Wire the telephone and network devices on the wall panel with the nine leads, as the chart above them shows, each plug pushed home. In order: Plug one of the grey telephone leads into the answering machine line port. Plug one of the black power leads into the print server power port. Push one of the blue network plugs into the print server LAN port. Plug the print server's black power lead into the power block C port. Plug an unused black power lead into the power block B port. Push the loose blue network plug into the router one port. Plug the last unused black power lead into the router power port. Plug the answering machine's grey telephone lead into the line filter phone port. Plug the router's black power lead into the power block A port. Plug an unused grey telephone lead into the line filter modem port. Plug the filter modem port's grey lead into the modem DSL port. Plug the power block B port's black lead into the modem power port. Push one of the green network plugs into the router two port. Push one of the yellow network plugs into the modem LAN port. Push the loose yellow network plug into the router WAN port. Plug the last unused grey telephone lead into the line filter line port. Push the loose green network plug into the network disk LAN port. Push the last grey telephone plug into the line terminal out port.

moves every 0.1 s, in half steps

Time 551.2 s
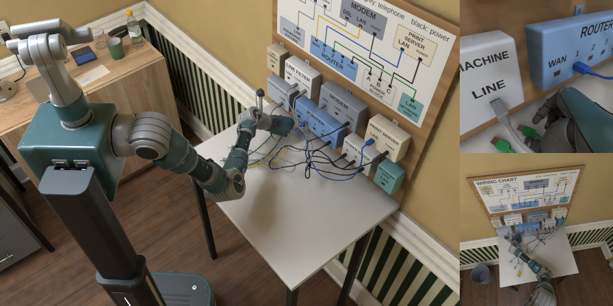C550 R533806544516579559596500474013t515527624i515567625m506544573r490540565l478540556e477764442

Rt500499500m500500501
Rm500500501r500500501
R498498499l500500501
R501500503l500500501
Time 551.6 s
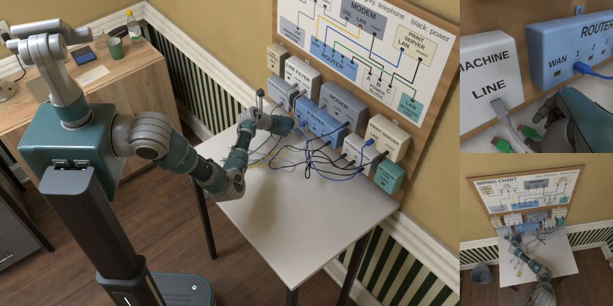C550 R533806544516579559596500474014t515527624i515567626m506543574r490540566l478540558e477764442

R505502504
R505510504499500502500e508494511
R502518501l501499501
R498518499
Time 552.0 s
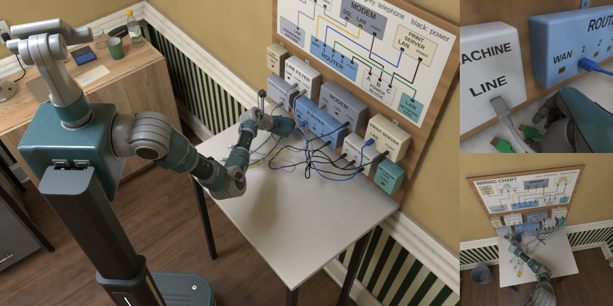C550 R534809545516579559596501474014t515527624i515567626m506543574r490540566l479540559e478763444

R496512498
R496508498
R497506496
hold
